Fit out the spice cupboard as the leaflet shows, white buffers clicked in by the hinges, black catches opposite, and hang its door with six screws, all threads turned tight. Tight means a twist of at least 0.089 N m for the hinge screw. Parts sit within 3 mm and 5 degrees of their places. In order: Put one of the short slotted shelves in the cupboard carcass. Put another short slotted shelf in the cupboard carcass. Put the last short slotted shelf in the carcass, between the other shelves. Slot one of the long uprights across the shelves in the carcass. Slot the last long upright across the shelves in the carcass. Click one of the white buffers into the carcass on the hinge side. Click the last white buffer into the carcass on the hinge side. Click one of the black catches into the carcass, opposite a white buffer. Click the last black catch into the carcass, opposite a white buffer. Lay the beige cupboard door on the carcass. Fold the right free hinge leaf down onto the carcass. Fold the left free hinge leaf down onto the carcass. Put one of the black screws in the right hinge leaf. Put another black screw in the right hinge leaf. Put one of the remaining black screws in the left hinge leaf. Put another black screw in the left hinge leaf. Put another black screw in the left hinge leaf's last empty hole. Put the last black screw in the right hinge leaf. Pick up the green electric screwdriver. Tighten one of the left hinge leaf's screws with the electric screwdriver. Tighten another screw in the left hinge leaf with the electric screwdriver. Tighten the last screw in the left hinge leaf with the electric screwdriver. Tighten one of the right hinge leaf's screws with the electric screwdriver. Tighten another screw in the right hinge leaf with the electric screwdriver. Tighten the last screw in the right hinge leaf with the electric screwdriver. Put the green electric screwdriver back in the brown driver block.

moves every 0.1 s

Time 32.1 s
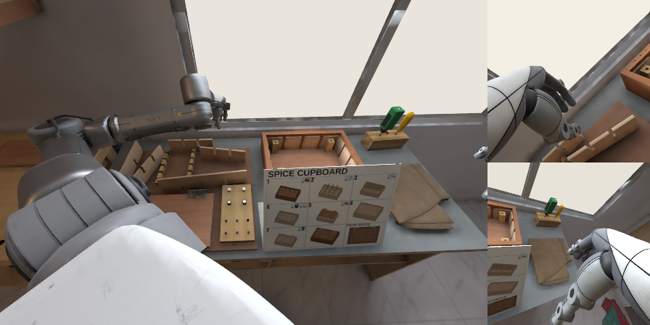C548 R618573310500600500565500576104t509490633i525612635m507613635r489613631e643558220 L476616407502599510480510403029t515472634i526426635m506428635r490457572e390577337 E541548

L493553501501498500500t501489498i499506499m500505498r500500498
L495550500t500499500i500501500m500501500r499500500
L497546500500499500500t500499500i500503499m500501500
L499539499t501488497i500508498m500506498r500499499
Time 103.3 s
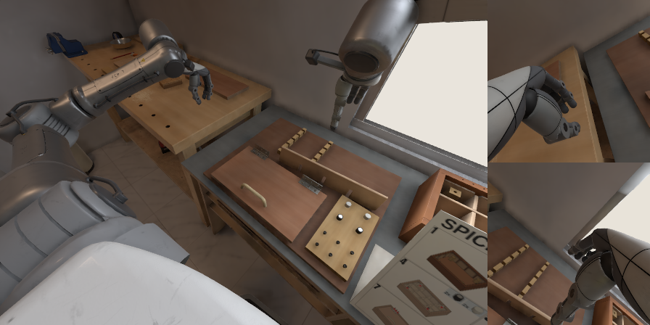C548 R555569364505599509552490585104t509490633i525612635m506613635r489613631e601499279 L452589409500600500456500410024t515470634i526430635m506430636r489456571e380567328 E531548

E370495
E360495
E366495
E387496
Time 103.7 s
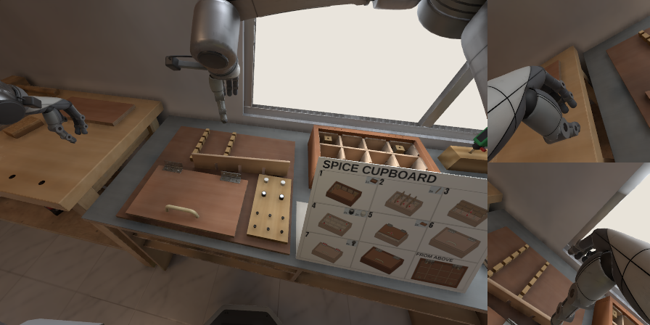C547 R476570373500599510499490599104t509490633i525612635m506613635r489613631e560500326 L365590356500600500510500401024t515470634i526430635m506430636r489456571e346567249 E499546

E421497
hold
hold
hold
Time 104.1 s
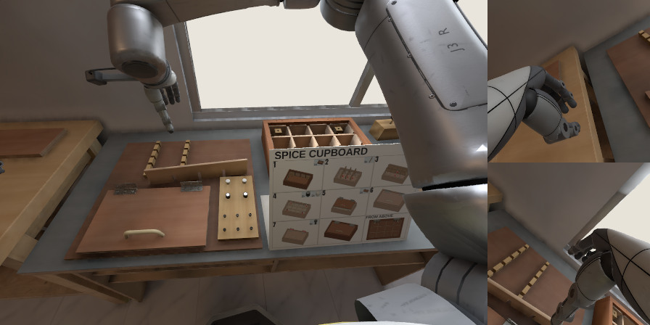C546 R447570365498599510478490597104t509490633i525612635m506613635r489613631e539500336 L342590326500600500531500405024t515470634i526430635m506430636r489456571e346568217 E487546

hold
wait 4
Rr500491501
Rr499460495
Ri501500500r500434467
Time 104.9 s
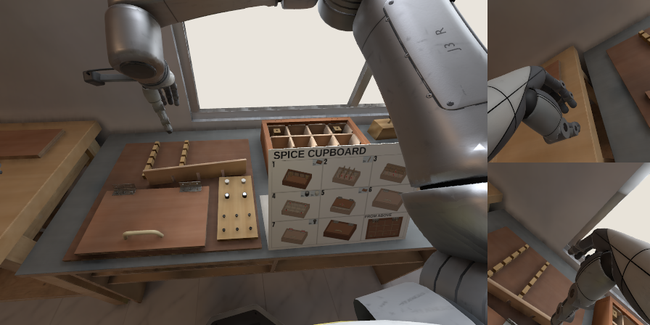C546 R447570365498599510478490597104t509490633i525612635m506613635r488586630e539500336 L341590325500600500531500405024t515470634i526430635m506430636r489456571e346568217 E487546

Rr500444446
Rr502473451
Rr501495474
Rr501500490
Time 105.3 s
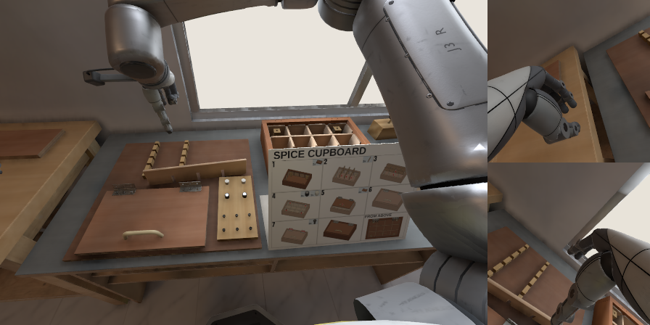C546 R447570365498599510478490597104t509490633i526612635m506613635r489543575e539500336 L341590325500600500531500405024t515470634i526430635m506430636r489456571e346568217 E487546

Rr500500495
R504503500t501505501i500496501m500496500
R509511501500501500500t501509501i500493501m500493500
R511522502500502500500t502511500i500490500m500490500
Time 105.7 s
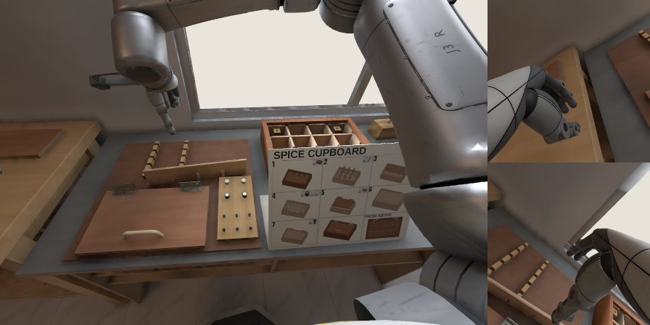C546 R448573365498599510479490597094t510497634i526606636m506608635r489543571e540501337 L341590325500600500531500405024t515470634i526430635m506430636r489456571e346568217 E487546

R509534502t502510500i500490500m500490500
R505541500t502509500i500491499m500489500 L501499499
R502543499t502510500i500491500m500489500
R502542499t502510500i500490500m500489500
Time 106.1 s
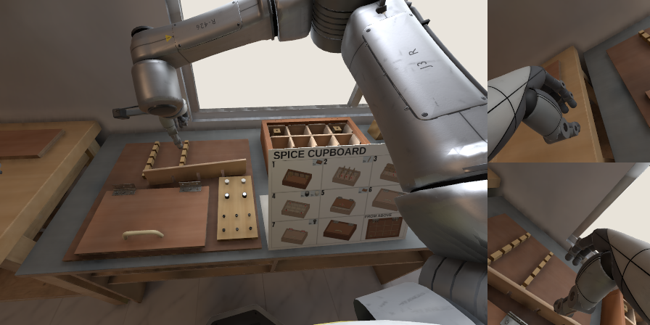C546 R450590366498600510479490597068t512509634i526594635m506594635r489543571e538508340 L341590325500600500531500405024t515470634i526430635m506430636r489456571e346568217 E487546

R502543499t502511500i500489500m500489500
R502542499t502510500i500489500m500489500
R502539500t502509500i500489500m500489500
R502534500t501509500i500489500m500489500
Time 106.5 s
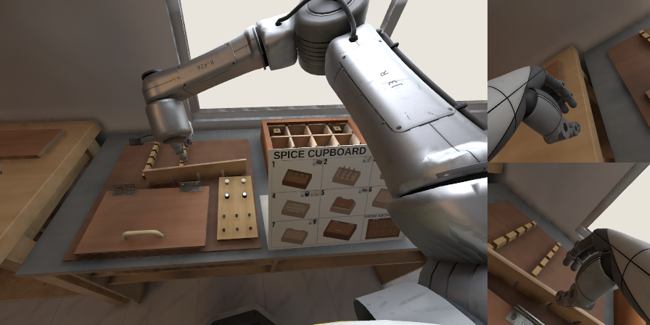C546 R450607366498600510479490597042t514521634i526580636m506580635r489543571e534518343 L341590325500600500531500405024t515470634i526430635m506430636r489456571e346568217 E487546

R501528499t501509500i500489500m500489500
R501518498t501508500i500494500m500495500
R501508499t500502500i500496500m500496500
Rt500503500
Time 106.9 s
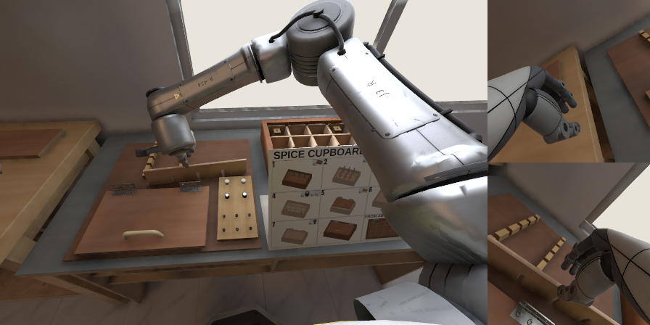C546 R450614366498599510479490597027t515529634i526571636m506572635r489543571e533523344 L341590325500600500531500405024t515470634i526430635m506430636r489456571e346568217 E487546

Rt500505499i499495499m500496499r500500499
Rt500500501i500499500m501500500r500501500
Rt500501500i500499500m500499500
Rt500499500i500502500m500501500
hold
Rm500501500r500499500
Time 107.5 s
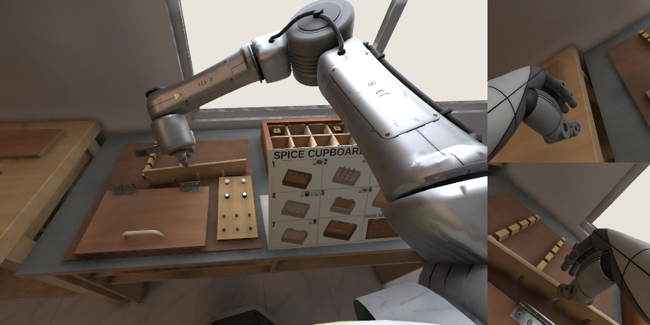C546 R450614366498599510479490597024t515531634i525570635m507570635r489544571e532523344 L341590325500600500531500405024t515470634i526430635m506430636r489456571e346568217 E487546

hold
R501499500
hold
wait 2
R502506498
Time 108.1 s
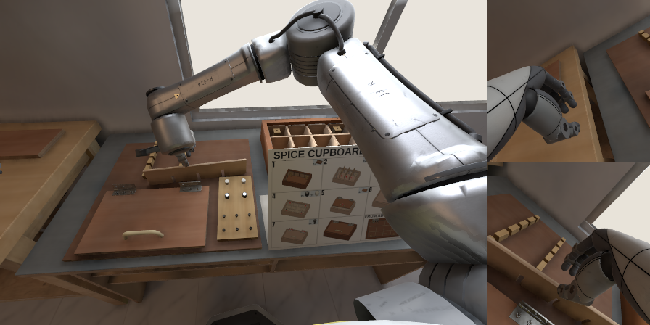C546 R450614366498599510479490597024t515531634i525570635m507571635r489543571e532523344 L341590325500600500531500405024t515470634i526430635m506430636r489456571e346568217 E487546

R502514498500501501500
R501519499
R501521499
R501520499
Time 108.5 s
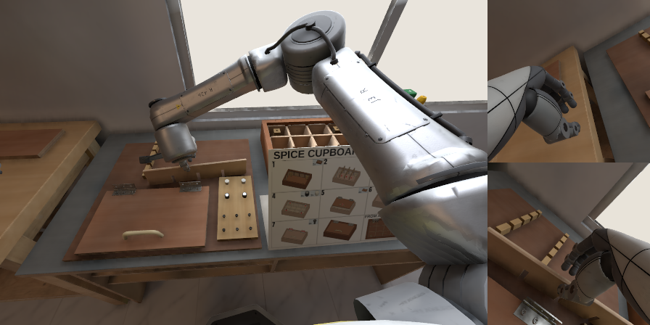C546 R450621366498599510480490598024t515531634i525570635m507571635r489543571e531528345 L341590325500600500531500405024t515470634i526430635m506430636r489456571e346568217 E487546

R502518499
R501510499
R501503500
hold
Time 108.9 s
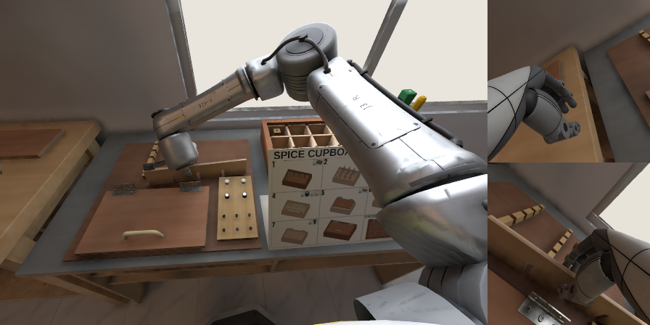C546 R450626366498599510480490598024t515531634i525570635m507571635r489543571e530532345 L341590325500600500531500405024t515470634i526430635m506430636r489456571e346568217 E487546

hold
Rt500501500i500499500m500499500
Rt501504500i500496500m500495500
hold
Ri500496500m500495500
Rt500503500i500496500m500495500
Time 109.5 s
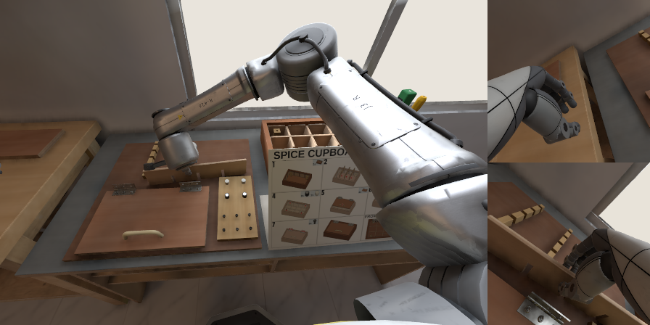C546 R450626366498599510480490598016t516534634i525566635m507566635r489543571e530532345 L341590325500600500531500405024t515470634i526430635m506430636r489456571e346568217 E487546

Ri500496500m500495500
Rt500503500i500496500m500495500
Rt500503500i500496500m500495500
Rt500503500i500496500m500495500
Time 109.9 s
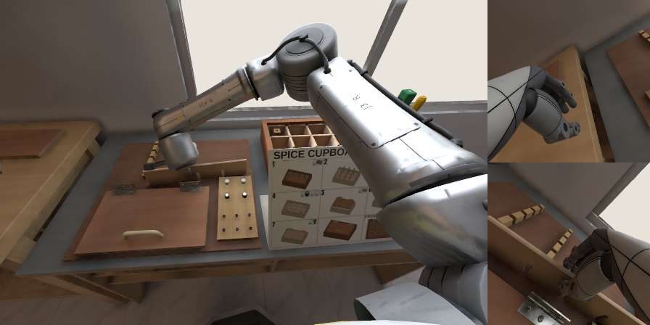C546 R450626366498599510480490598008t516537634i525562635m507560636r489543571e530532345 L341590325500600500531500405024t515470634i526430635m506430636r489456571e346568217 E487546

Rt500499500i500495500m500500499
Ri500495500m500501499
Rt501512497i499496498m500494497
Rt504534486i497487493m499484492r500501497
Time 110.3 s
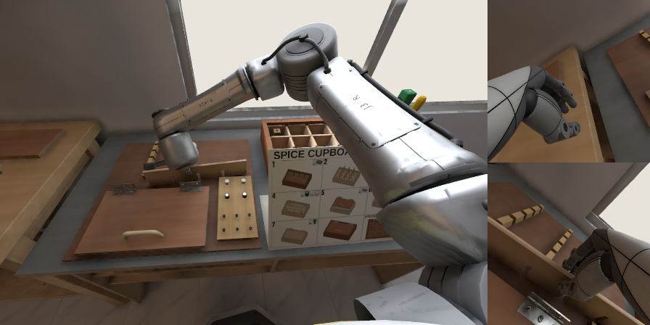C546 R450626366498599510480490598006t516536634i526558636m507559635r489543571e530532345 L341590325500600500531500405024t515470634i526430635m506430636r489456571e346568217 E487546

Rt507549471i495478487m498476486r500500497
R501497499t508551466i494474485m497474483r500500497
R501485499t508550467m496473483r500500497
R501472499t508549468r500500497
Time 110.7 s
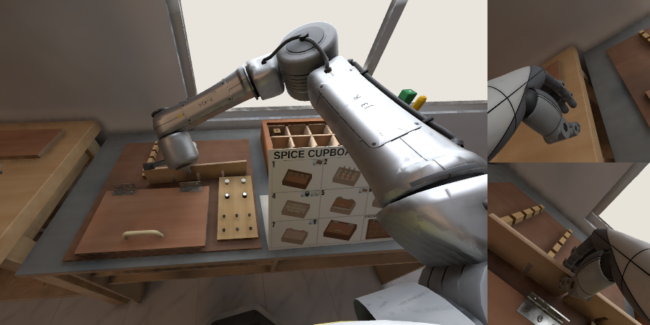C546 R450624366498599510480490598002t517540633i525559635m507558635r489543568e530530345 L341590325500600500531500405024t515470634i526430635m506430636r489456571e346568217 E487546

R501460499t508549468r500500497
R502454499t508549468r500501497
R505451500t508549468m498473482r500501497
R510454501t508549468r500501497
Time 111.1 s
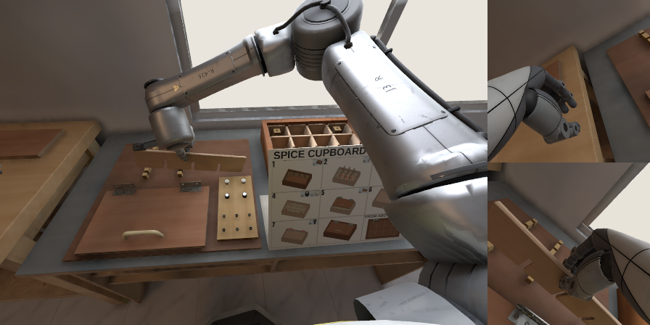C546 R451607366497599510480490598002t517540633i525559635m506558635r489544564e535519343 L341590325500600500531500405024t515470634i526430635m506430636r489456571e346568217 E487546

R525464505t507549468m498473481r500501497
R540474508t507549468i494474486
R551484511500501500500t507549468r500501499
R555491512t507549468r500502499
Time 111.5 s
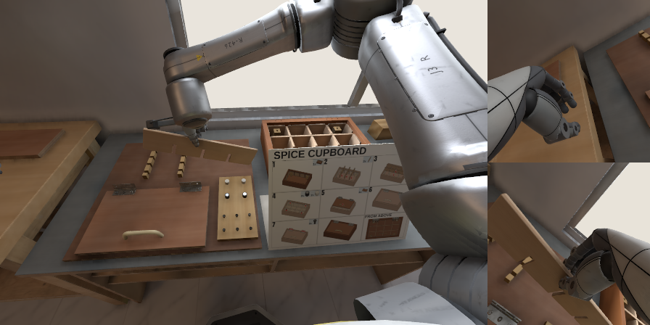C546 R464595369497599510481489598002t517540633i525559635m506558635r489545561e551511342 L341590325500600500531500405024t515470634i526430635m506430636r489456571e346568217 E487546

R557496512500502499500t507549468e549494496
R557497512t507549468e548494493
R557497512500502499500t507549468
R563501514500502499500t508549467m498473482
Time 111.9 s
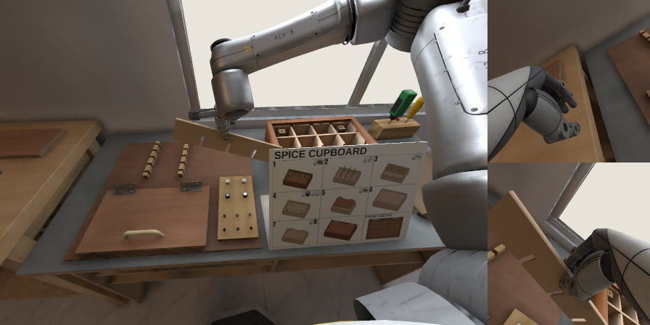C546 R487594374497599511483489598002t517541633i526559635m506558635r489547560e572508340 L341590325500600500531500405024t515470634i526430635m506430636r489456571e347568217 E487546

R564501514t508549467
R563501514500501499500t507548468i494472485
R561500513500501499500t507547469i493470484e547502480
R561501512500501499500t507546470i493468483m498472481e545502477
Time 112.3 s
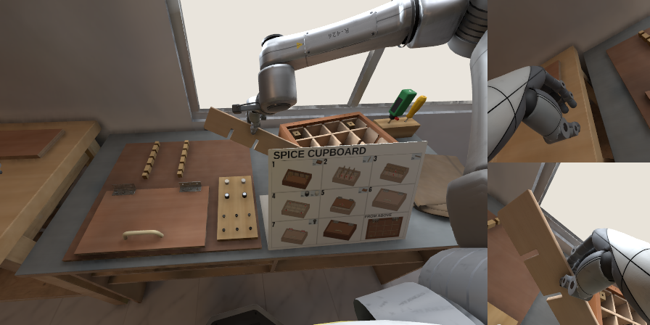C546 R510593380497599511485489598002t517543632i525563636m506558636r489547560e593508332 L341590325500600500531500405024t515470634i526430635m506430636r489456571e346568217 E487546

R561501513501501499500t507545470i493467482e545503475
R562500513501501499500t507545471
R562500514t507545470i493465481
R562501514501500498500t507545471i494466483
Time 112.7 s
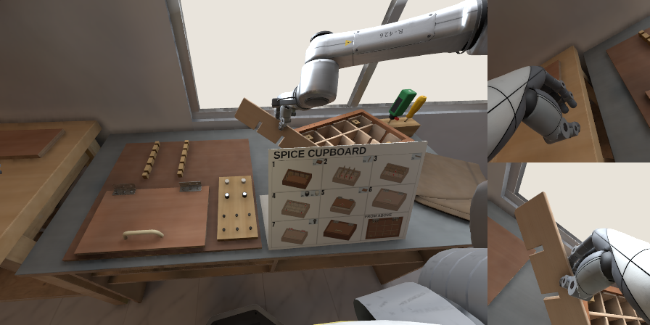C546 R533592385497599510488489599002t517543632i525565637m506557636r489547560e612510321 L341590325500600500531500405024t515470634i526430635m506430636r489456571e346568217 E487546

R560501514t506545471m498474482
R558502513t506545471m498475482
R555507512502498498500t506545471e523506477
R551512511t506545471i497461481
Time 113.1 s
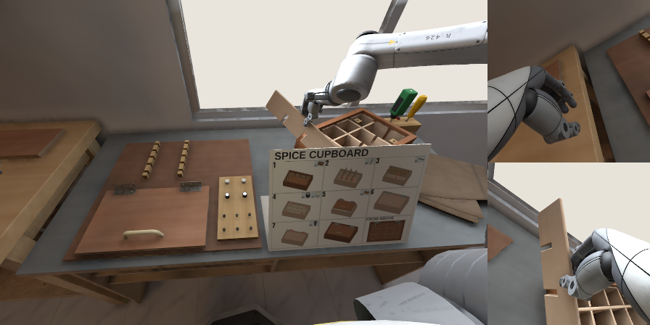C546 R554593390496599510493490599005t517543632i520571637m506557636r489547560e624513311 L341590326500600500531500405024t515470634i526430635m506430636r489456571e346568217 E487546

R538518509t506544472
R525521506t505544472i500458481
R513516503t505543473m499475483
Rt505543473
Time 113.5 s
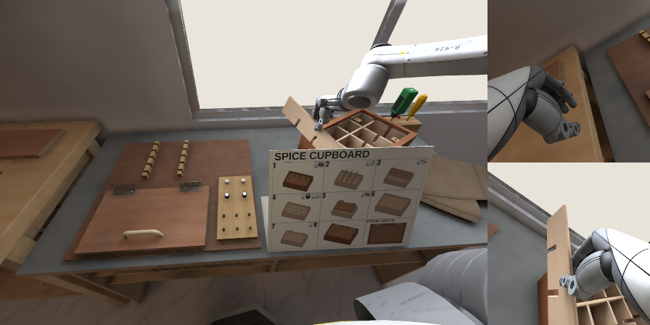C546 R563599392496600508496491600006t518543632i517574637m505557636r489547560e626515309 L341590326500600500531500405024t515470634i526430635m506430636r489456571e346568217 E487546

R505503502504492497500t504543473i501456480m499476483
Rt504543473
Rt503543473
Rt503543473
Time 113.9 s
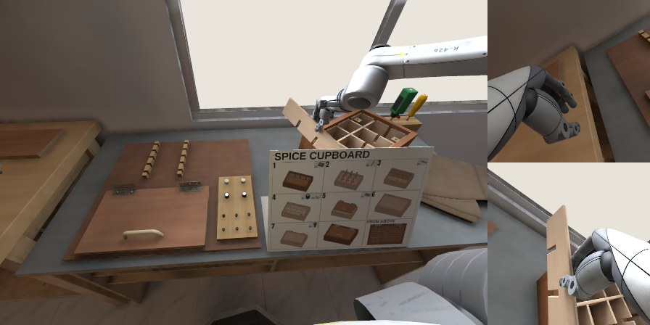C546 R564599392498600508496492600006t517543632i517573637m505557635r489547560e626515309 L341590326500600500531500405024t515470634i526430635m506430636r489456571e346568218 E487546

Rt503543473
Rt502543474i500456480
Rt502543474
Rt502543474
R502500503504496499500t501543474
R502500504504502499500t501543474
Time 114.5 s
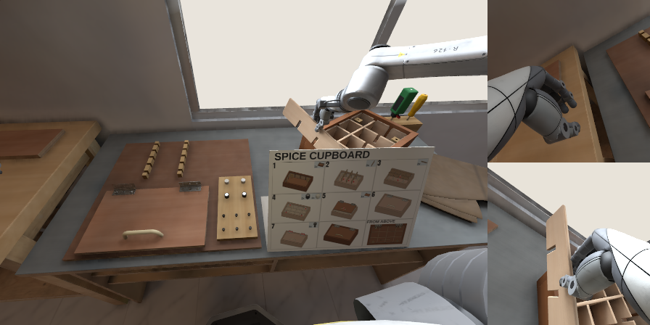C546 R564599392498600508498492600006t517543632i518573637m505557635r489547560e626515309 L341590326500600500531500405024t515470634i526430635m506430636r489456571e346568218 E487546

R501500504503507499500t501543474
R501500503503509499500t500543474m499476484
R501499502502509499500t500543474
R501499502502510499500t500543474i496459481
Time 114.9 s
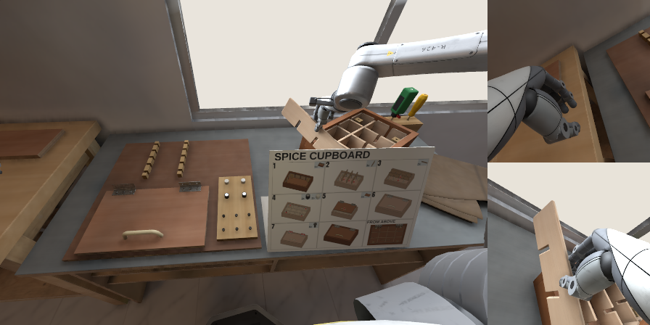C546 R564599392500600508517492598005t517542632i524571638m506556635r489547560e623515313 L341590326500600500531500405024t515470634i526430635m506430636r489456571e346568217 E487546

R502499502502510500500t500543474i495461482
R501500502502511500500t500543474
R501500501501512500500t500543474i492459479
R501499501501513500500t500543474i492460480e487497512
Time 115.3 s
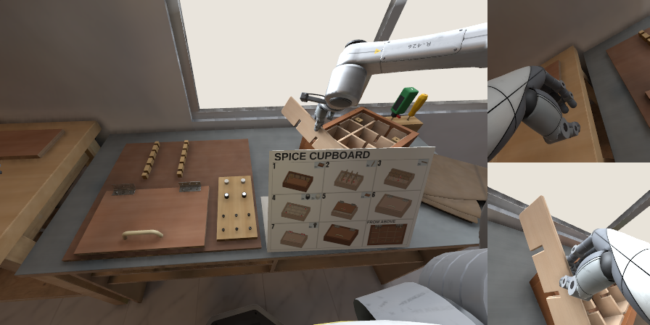C546 R564599392501600507536493593004t517542633i526567637m506557636r489547560e619514316 L341590325500600500531500405024t515470634i526430635m506430636r489456571e345568217 E487546

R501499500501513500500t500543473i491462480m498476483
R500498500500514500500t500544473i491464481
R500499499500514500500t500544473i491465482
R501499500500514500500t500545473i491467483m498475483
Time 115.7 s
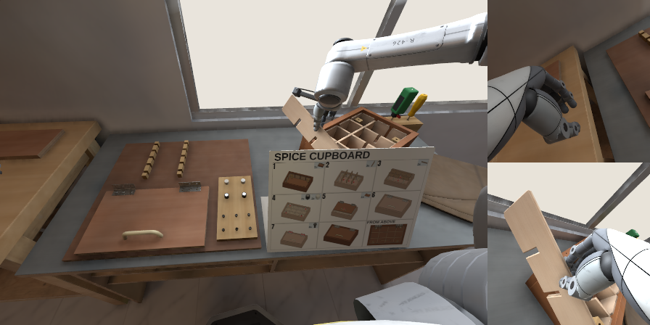C546 R564599392502600506555494583003t517541633i528563636m507557636r489547560e614514321 L341590325500600500531500405024t515470634i526430635m506430636r489456571e345568217 E487546

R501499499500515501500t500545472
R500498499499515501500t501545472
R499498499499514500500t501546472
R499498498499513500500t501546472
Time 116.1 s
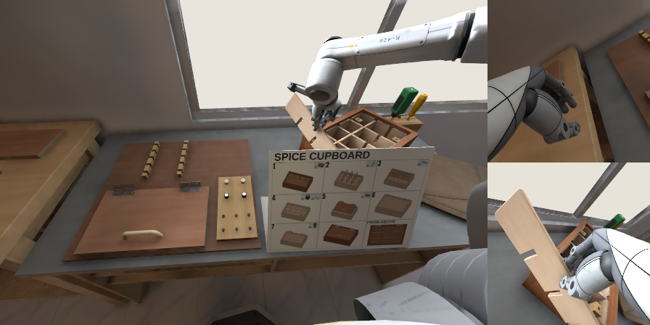C546 R564599392502600505571495570002t517541633i527562636m506557636r489547560e609514325 L341590325500600500531500405024t515470634i526430635m506430636r489456571e345568217 E487546

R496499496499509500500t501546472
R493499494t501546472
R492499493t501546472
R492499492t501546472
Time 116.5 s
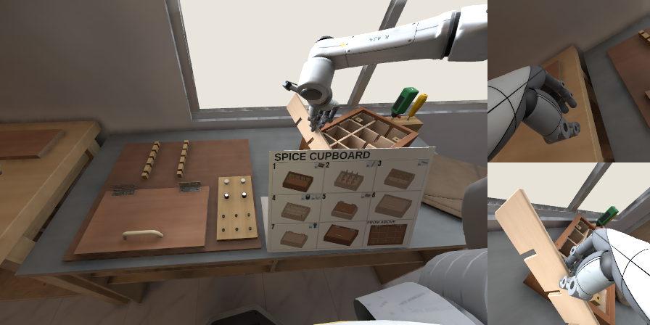C546 R562599390503600504577496564002t517541633i527562636m506557636r489547560e606514327 L341590325500600500531500405024t515470634i526430635m506430636r489456571e346568217 E487546

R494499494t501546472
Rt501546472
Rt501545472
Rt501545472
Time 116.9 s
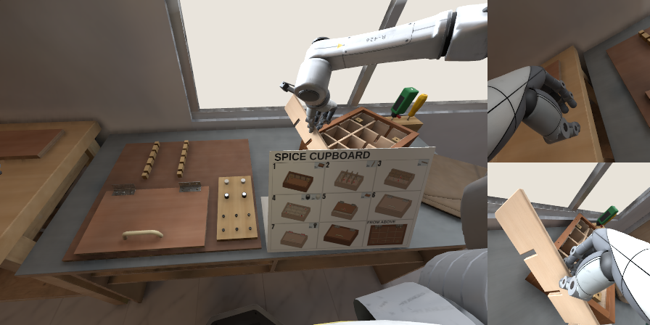C546 R560599389503600504577496564002t517541633i527562636m506557636r489547560e606514327 L341590325500600500531500405024t515470634i526430635m506430636r489456571e346568217 E487546

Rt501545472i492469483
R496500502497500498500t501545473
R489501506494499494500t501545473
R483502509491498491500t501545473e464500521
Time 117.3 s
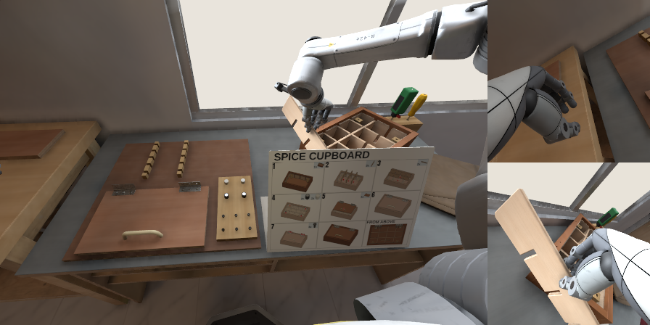C546 R557600391508600498576495565002t517541633i527561636m506557636r489547560e601514330 L341590325500600500531500405024t515470634i526430635m506430636r489456571e345568217 E487546

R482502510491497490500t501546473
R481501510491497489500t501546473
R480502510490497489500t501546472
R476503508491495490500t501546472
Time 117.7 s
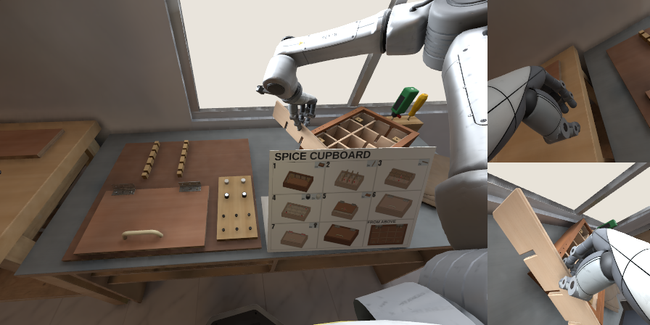C546 R550600395524596484572494569002t517540633i526561636m506557636r489547560e586515338 L341589325500600500531500405024t515470634i526430635m506430636r489456571e346567217 E487546

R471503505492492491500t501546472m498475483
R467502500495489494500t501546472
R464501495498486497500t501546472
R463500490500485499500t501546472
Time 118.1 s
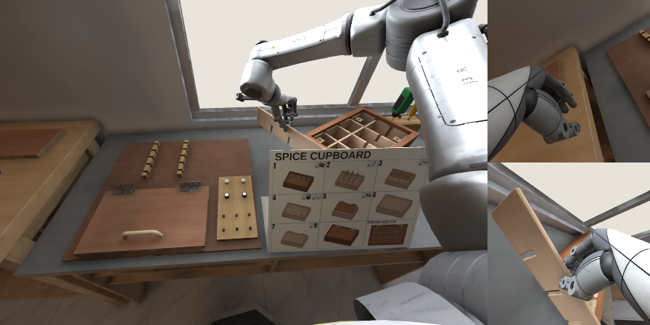C546 R536601394534593483559493580002t517540633i526561636m507557636r489547560e572516342 L341589325500600500531500405024t515470634i526430635m506430636r489456571e346567216 E487546

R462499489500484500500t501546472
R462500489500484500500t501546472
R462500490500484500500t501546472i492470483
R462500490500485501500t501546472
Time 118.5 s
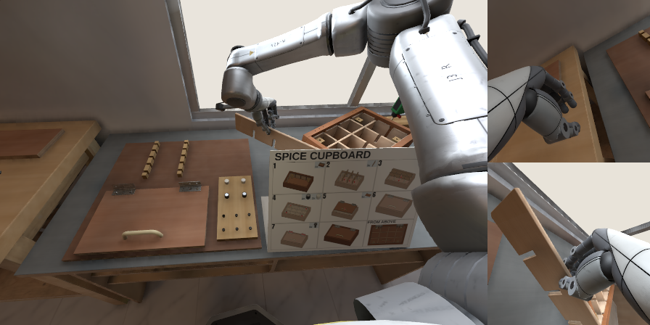C546 R520602391537592492539493592002t517540633i527560636m507557636r489547560e564515343 L341589325500600500531500405024t515470634i526430635m506430636r489456571e346567217 E487546

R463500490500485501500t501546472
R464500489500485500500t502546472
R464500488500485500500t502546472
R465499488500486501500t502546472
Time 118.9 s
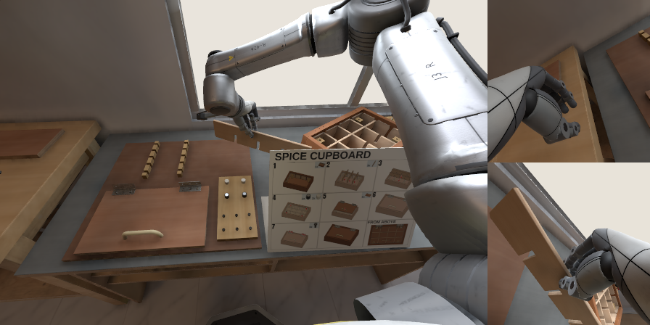C546 R504602387538592500519493598002t517540633i527560636m507557636r489547560e556514344 L341589325500600500531500405024t515470634i526430635m506430636r489456571e346567217 E487546

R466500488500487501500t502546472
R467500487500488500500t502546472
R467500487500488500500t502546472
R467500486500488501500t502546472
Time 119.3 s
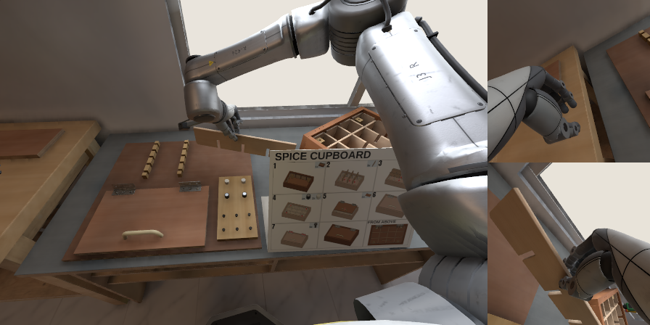C546 R490603382538592506501493600002t517540633i527560636m507557636r489547560e548514344 L341589325500600500531500405024t515470634i526430635m506430636r489456571e346567217 E487546

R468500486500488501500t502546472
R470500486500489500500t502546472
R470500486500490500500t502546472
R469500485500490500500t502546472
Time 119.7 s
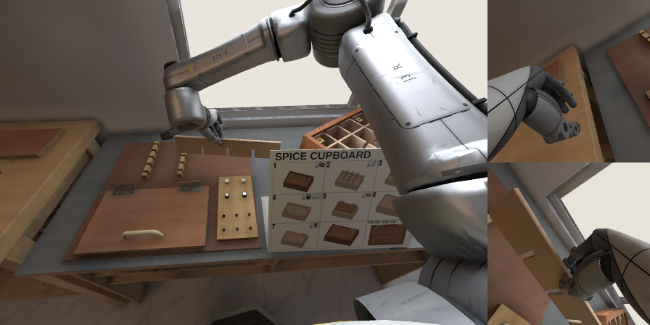C546 R477603377536592512486493599002t517540633i527560636m507557636r489547560e540515343 L341589325500600500531500405024t515470634i526430635m506430636r489456571e346567217 E487546

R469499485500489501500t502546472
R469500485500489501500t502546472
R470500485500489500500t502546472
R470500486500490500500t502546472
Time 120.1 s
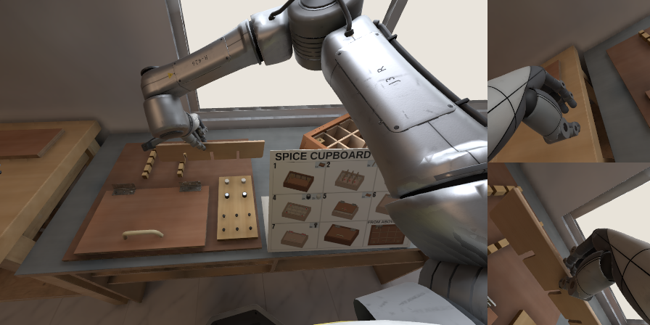C546 R463604371534592517471493595002t517540633i527560636m507557636r489547560e531515341 L341589325500600500531500405024t515470634i526430635m506430636r489456571e346567217 E487546

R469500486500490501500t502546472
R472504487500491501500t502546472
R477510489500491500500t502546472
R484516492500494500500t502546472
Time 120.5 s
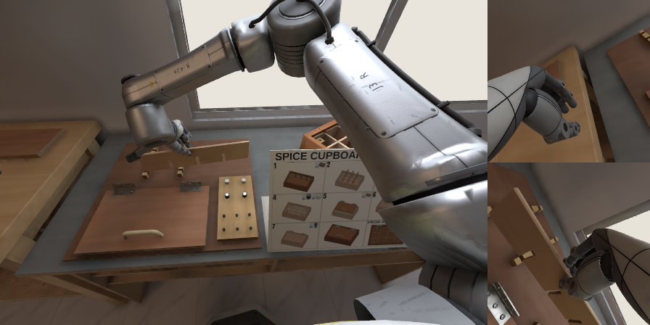C546 R452607367532592521459493591002t517540633i527560636m507557636r489547560e524517340 L341589325500600500531500405024t515470634i526430635m506430636r489456571e346567217 E487546

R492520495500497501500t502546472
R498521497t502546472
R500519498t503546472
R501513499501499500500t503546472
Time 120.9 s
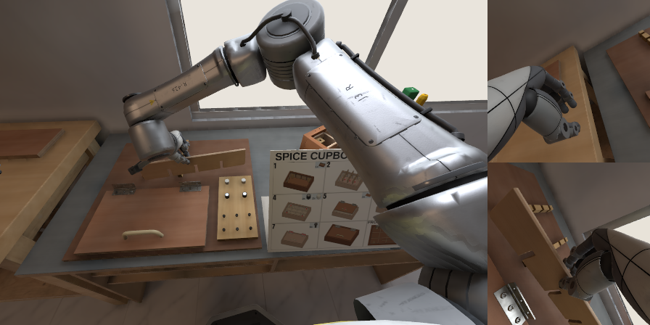C546 R450615366531593522458493590002t517540633i527560636m507557636r489547560e520523340 L341589325500600500531500405024t515470634i526430635m506430636r489456571e346567217 E487546

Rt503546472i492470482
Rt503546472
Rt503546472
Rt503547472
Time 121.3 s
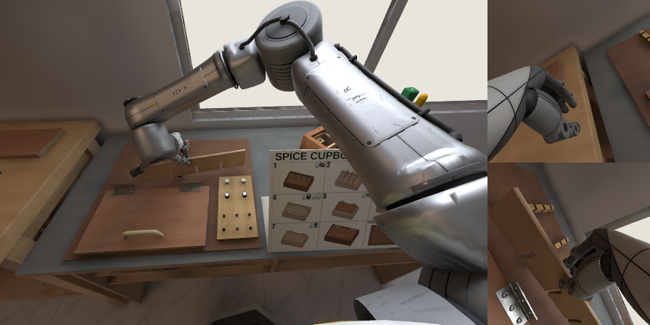C546 R450616366531592522457493590002t517540633i526560635m507557636r489547560e520524340 L341589325500600500531500405024t515470634i526430635m506430636r489456571e346567217 E487546

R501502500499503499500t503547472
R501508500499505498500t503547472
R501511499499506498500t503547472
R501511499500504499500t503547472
